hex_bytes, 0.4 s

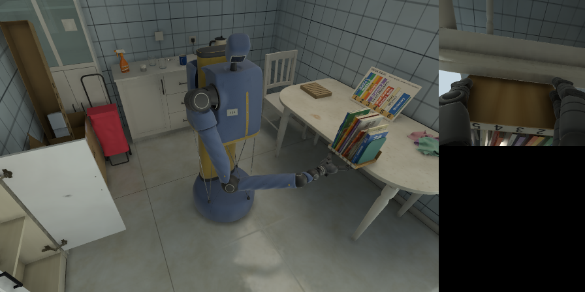R 827 1013 1100, 89 -18 41, -40 7 91, 152, tips 0 -91 177, 15 90 178, -15 91 178. Base. Camera 1754, 1 64 77, 100 -1 0

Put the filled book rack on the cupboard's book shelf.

7C97FC7077FF82F8070008007EF7F3800800800800800800800800800
